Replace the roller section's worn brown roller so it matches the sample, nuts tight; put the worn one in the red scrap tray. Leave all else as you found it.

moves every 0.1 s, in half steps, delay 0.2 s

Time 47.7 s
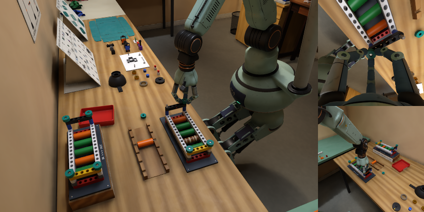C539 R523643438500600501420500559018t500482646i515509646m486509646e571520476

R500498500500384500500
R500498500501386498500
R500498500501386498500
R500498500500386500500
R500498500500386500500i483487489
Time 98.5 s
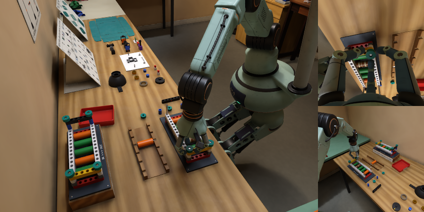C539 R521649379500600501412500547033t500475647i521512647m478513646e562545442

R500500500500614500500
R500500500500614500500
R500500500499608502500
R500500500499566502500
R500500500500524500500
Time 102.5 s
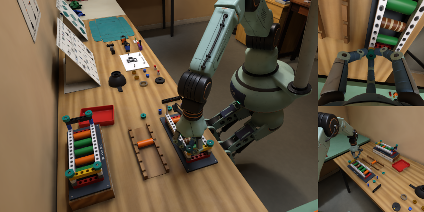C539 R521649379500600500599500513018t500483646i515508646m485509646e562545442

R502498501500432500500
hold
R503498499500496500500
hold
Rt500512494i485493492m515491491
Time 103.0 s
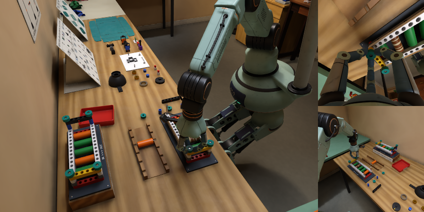C539 R521649379500600500572499569018t500483646i515508646m484508646e562545442

R502498501500504500500t500504499i495497498m505497498
R502498501500508500500t500499500i501500500m499500500
R501498498500516500500t500497500i503502500m497501500
R501500498500528500500t500495500i504503500m496502500
R500500500500562500500t500494500i505504500m495503500
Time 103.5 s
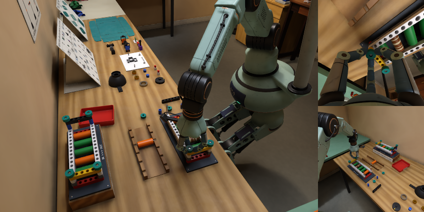C539 R521649379500600500575500566022t500481647i516509646m483509647e562545442

R502500501500598500500t500496500
R500500500500612500500m498502500
R500500500500614500500
R500502500500616500500
R500500500500614500500
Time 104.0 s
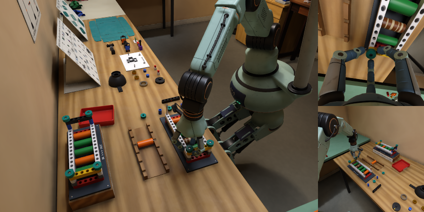C539 R522649379500600500600500496034t500475647i522513647m478512646e563545442

R500500500500614500500
R500500500500616500500
R500500500500616500500
R500500500498614499500
R500500500498614499500
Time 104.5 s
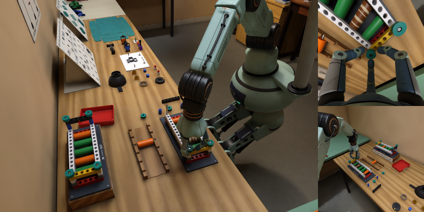C539 R522649379500600501543501410034t500475647i522513647m478512646e563545442

R500500500500616500500
R500500500500614500500
R500500500500614500500
R499500502500616500500
R500500500500614500500
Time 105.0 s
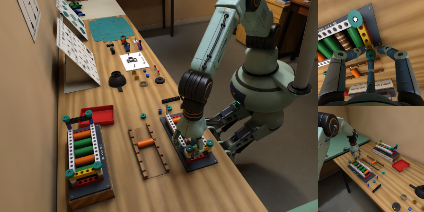C539 R522649379500600501440500420034t500475647i522513647m478513646e563545442

R500500500498614499500
R500500500498614499500
R500500500500614500500
R500500500500614500500
R500500500500616500500
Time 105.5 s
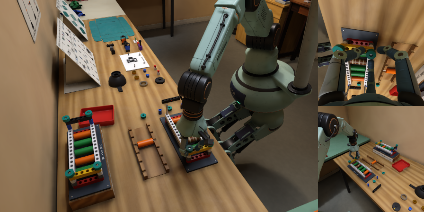C539 R522649379500600500401500515034t500475647i522513647m478513646e562545442

R500500500500616500500
R500500500500616500500
R500500500500614500500
R500500500500614500500
R500500500500606500500
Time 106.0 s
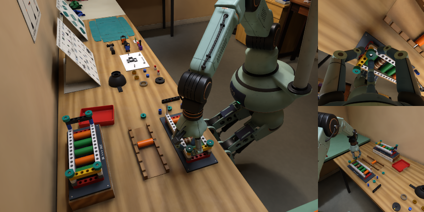C539 R522649379500600500468500595034t500475647i522513647m478513646e562545442

R500500500500568500500
hold
hold
hold
R500500500500498500500t500505500i496497500m504498500
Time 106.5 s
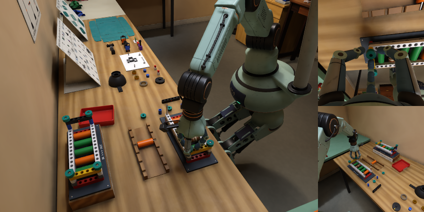C539 R521649379500600500529500596034t500475647i522513647m478513646e562545442

R500500500500496500500
R500500500500494500500t500505500m504498500
R500500500500492500500t500505500i495498500m504498500
R500500500500484500500t500505500i496498500m504498500
R500500500500472500500t500501500i495498500m504498500
R500500500500440500500t500503498i496498498m503498498
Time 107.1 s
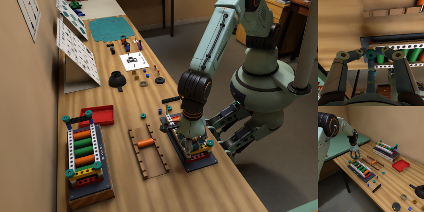C539 R521649379500600500525500597024t500481647i518510647m482510646e562545442

R502500501500406500500t500510495i489493494m511494494
R502500501500388500500t500516492i483489489m518490489
R500500500500386500500t500517491i481488487m520490488
R500498500500386500500t500517492i481488488
R502498501500386500500t500516492
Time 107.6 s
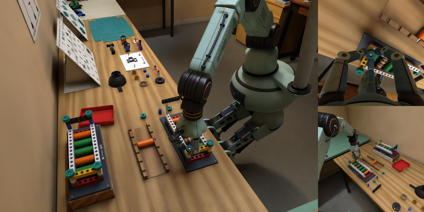C539 R521649379500600500460500592019t500482646i516509646m484509646e562545442

R502498501500386500500m519489489
R499498502500386500500
R499498502500384500500
R499498502500386500500
R499498502500388500500
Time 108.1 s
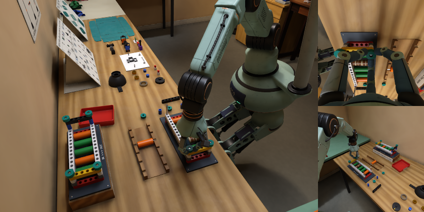C539 R522649379500600501400500508018t500483646i515508646m485509646e562545442

R499498502500386500500
R500498500500386500500
R498498499500386500500
R498498499500384500500
R498498499500386500500
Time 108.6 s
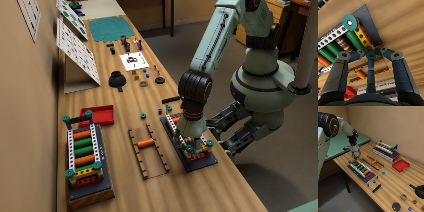C539 R522649379500600501446501416018t500483646i515508646m484509646e562545442

R498498499500386500500
R498498499500386500500
R498498499500386500500
R500498500500384500500
R500498500500386500500
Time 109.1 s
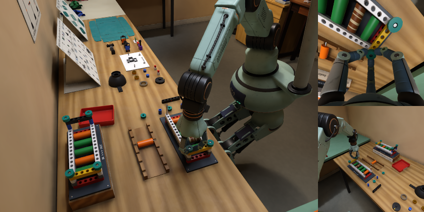C539 R522649379500600501549501413018t500483646i515508646m485509646e562545442

R501498498500386500500
R501498498500386500500
R501498498500386500500
R501498498500386500500
R500498500498394499500
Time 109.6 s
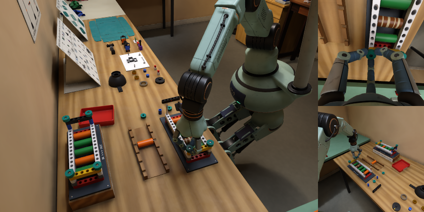C539 R521649379500600501600500502018t500483646i515508646m484509646e562545442

R500498500498434499500
R502498501500476500500
hold
hold
R501498498500504500500t500512495i486492493m515492492
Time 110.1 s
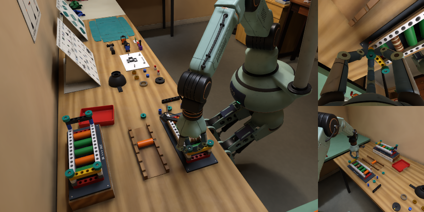C539 R521649379500600500573499568018t500483646i515508646m484509646e562545442

R501498498500506500500t500504499i495497498m505497498
R502498501500514500500t500499500i501500500m499500500
R502500501500528500500t500497500i502501500m497501500
R500500500500562500500t500495499i504502499m495502499
R500500500500592500500t500494499i504504499m494503500
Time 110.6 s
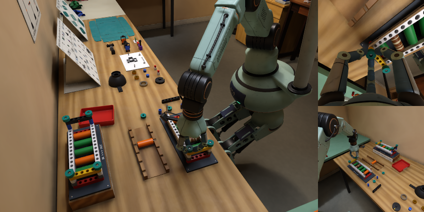C539 R521649379500600500576500565021t500482647i517509647m484510646e562545442

R500500500500608500500t500495500i504503500
R500500500500610500500i502502501m498501501
R500500500500612500500
R500500500500612500500
R500500500500610500500
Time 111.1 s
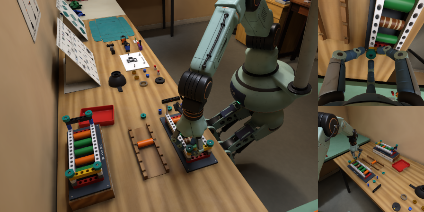C539 R522648379500600500599500488034t500475646i521512646m478512646e563545442

R500500500500608500500
R500500500500608500500
R500500500500610500500
R500500500498610499500
R500500500498612499500
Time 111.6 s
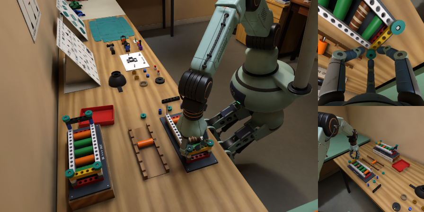C539 R522648379500600501539501408034t500475646i522512647m478512647e563545442

R500500500500610500500
R500502500500608500500
R500500500500608500500
R500500500500602500500
R500500500500564500500
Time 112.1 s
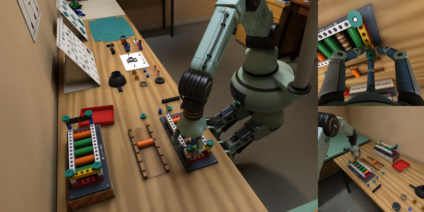C539 R522649379500600500440500420034t500475646i522512647m478512647e563545442

hold
R500500500498504499500
hold
hold
R500500500500496500500t500504500i495497500m504498500
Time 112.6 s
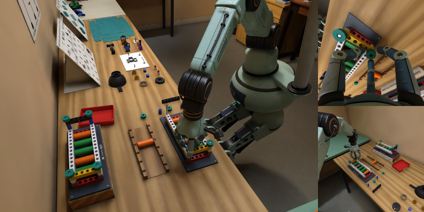C539 R522649379500600500409500458034t500475646i522512647m478512647e562545442

R500500500502494501500
R500500500500494500500t500505500i495497500m504498500
R500500500500492500500t500504500i495497500m505498500
R500500500500486500500t500504500i495497500m504498500
R500500500500474500500t500504500i499500499m505497500
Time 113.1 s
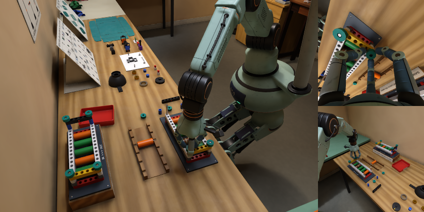C539 R522649379500600500410500456025t500479646i517510647m482510647e562545442

R500500500500440500500t500501500i497498499m502499499
R500500500500408500500t500506497i490493494m510495495
R500500500500394500500t500512494i482488490m517491490
R500500500500390500500t500516492i478486486m522489487
R500500500500390500500i480486487
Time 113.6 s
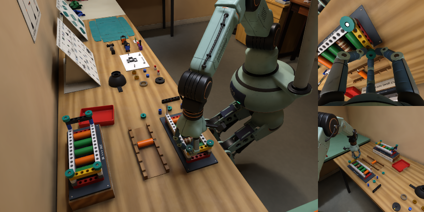C539 R522648379500600500438500421021t500481647i516510647m483509647e563545442

R500498500500390500500m520490488
R500498500502388501500
R500500500502390501500
R500498500500390500500
R498498499500390500500
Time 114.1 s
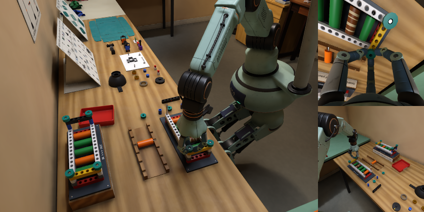C539 R522649379500600501537500407018t500482646i514509647m485508646e562545442

R498498499500392500500
R500500500500390500500
R500498500500390500500
R500496500500390500500
R500496500500390500500
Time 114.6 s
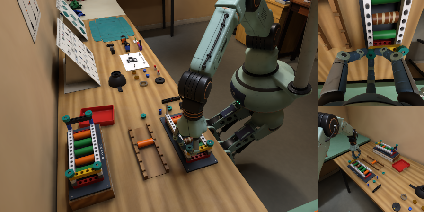C539 R522648379500600501599500484018t500482646i515509647m485509646e562545442

R500498500500398500500
R500500500500436500500
hold
hold
R500500500500500500500i481486488m518489489
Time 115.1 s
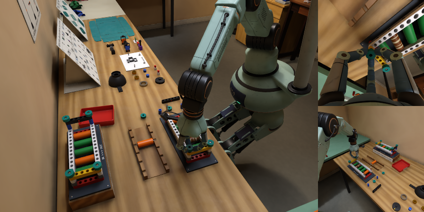C539 R522648379500600501574499567018t500482646i515509647m485509646e563545442

hold
R500498500
R498486499
R499474497500504500500
R499472490498520499500
R496480484500540500500
R491494472500566500500
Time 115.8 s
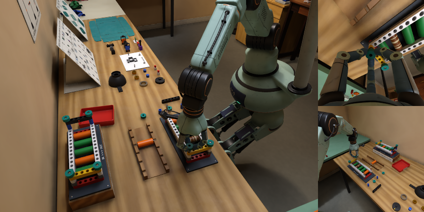C539 R521645378500600501574499568018t500482646i515508647m485508646e563544443

R489508464500588500500
R488518461500594500500
R488526461500596500500
R490530462500596500500
R490534462500596500500
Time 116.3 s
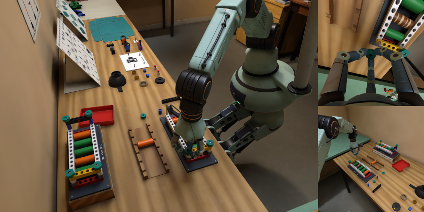C539 R519644370500600501600499509018t500482646i515508647m485508646e562550438

R488538461499594502500
R490542462499592502500
R490548465499588502500
R492550470500578500500
R493550480500552500500t500516492i481486488m518489490
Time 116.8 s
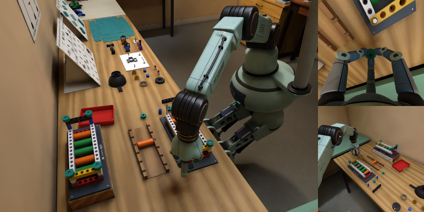C539 R516654360500600501569500428018t500482646i515508647m485508646e560565429

R495544488497528501500
R499532495497512501500
R500518500
R500510500
hold
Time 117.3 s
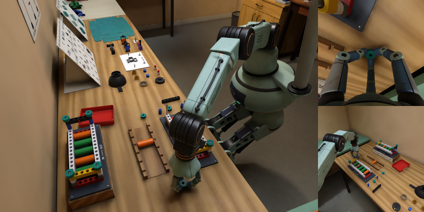C539 R515666355500600500533500405018t500482646i515508647m485508646e558577424

hold
R500502500t500512494i486489492m513492493
Rt500504498i495496498m505497498
R500500500t500499500i501500500m499500500
R500498500t500497500i503502500m497502500
Rt500495500i504502500m496503500
Rt500491500i508505499m492505500
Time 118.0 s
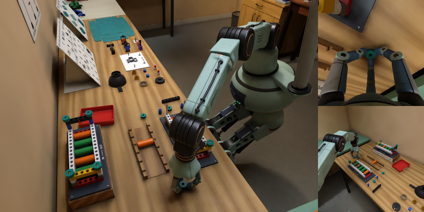C539 R515666355500600500533500405021t500480646i516509647m484509647e558577424

Rt500494500
Ri504503500m496502500
R500496500t500498500i503502500m497502500
R500482500m498501500
R502466501500504500500
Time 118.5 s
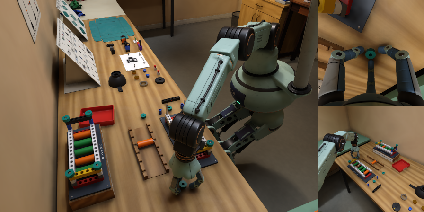C539 R515666355500600500533500406038t500473646i524514646m477514647e558577424

R504458505500518500500
R508456509500536500500
R515458518500562500500
R522460526501586498500
R524466530501596498500
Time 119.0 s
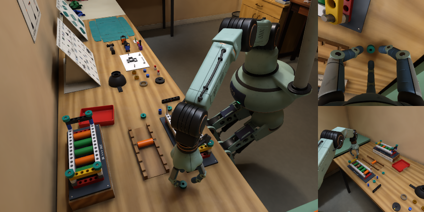C539 R516657356500600500513500401042t500471646i525514646m475515647e559571426

R523470529500600500500
R524474527500600500500
R525476528501602498500
R527480529501604498500
R525480528501604498500
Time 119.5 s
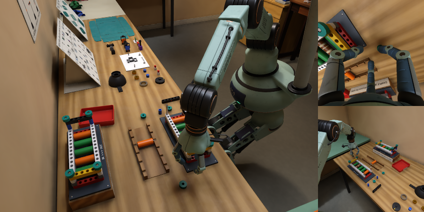C539 R523648364500600500429500429042t500471646i525514646m475515647e563555433

R524480530500602500500
R524482530500602500500
R526484531500602500500
R525486528500604500500
R525488528501604498500
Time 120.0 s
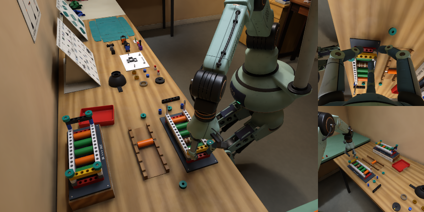C539 R529643372500600500402500518042t500471646i525514646m475515647e566544440

R524490530501602498500
R526492531500604500500
R524494530500602500500
R522498526500594500500
R519504523500580500500
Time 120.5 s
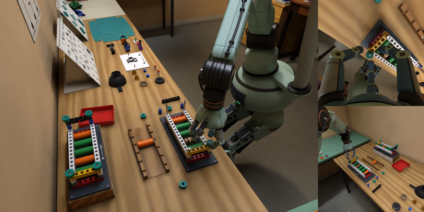C539 R537640381500600500461500592042t500471646i525514646m475515647e570535446

R514510515501558498500
R509512508501534498500
R502510504
R502504501500504500500
R500500500
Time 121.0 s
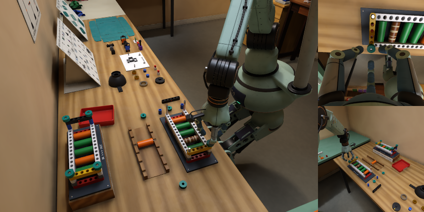C539 R540642385500600501515499599042t500471646i525514646m475515647e572532449

hold
hold
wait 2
R500512500t500505500i496498500m504497500
R500524500
R500530500t500505500i496498500m504497500
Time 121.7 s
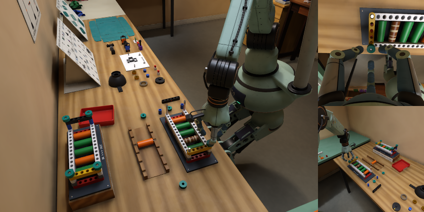C539 R540643385500600500516499599042t500471646i525514646m475515647e572532449

R500528500t500505500i496498500m505498500
R499518502t500505500i496498500m505498500
R500510500t500505500i496498500m505498500
Rt500505500i496498500m505497500
Rt500505500i496498500m505497500
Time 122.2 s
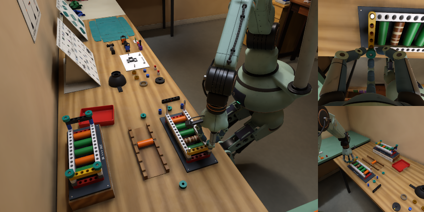C539 R540649385500600501516499599027t500479646i519511647m482511647e570535447

Rt500499500i496497500m500499500
Rt500503499i497498499m504497498
Rt500509495i489494494m512492493
Rt500513494i486492492m517490491
hold
Rm515491492
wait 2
R500500500500484500500
R500500500500462500500
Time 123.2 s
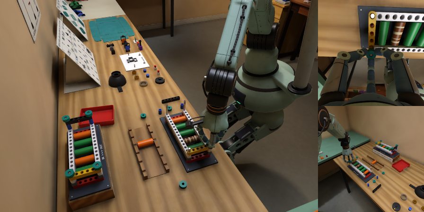C539 R540649385500600501516499599019t500483646i515509646m484509647e570535447

R500500500500430500500
R500500500500400500500
R500500500500390500500t500512494i487490492m516491491
R500500500500386500500t500514494i485489491m518490490
R500498500500386500500t500515492i483488489m520489488
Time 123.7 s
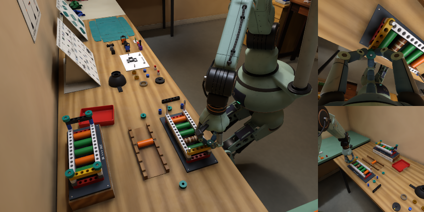C539 R540649385500600501456499590019t500483646i515510646m484509647e570535447

R500498500500386500500t500516492m521488488
R500500500500386500500
R500498500500386500500i483488489
R500498500500386500500
R500500500500388500500
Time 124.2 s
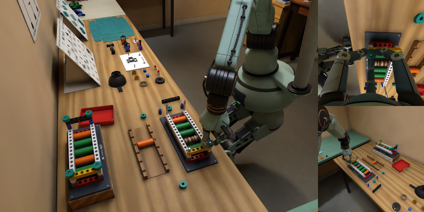C539 R540649385500600501400500504019t500483646i515509646m485509646e570535447

R500498500500386500500
R500498500500384500500
R500500500500386500500
R500498500500388500500
R500498500500388500500
